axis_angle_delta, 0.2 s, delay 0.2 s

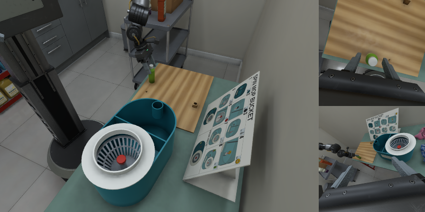R 442 -199 461, 47 69 -55, 66 -69 -30, 110. L 475 370 102, 37 10 -93, 26 -96 0, 62. Base. Camera 991 -286 705, -39 55 -74, 82 58 0

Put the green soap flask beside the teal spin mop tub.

right position: 0.0 0.0 0.0
left position: 0.0 0.0 -1.8; rotation: -0.74 -0.63 -0.26 0.2
base: 0.0 0.0 0.0
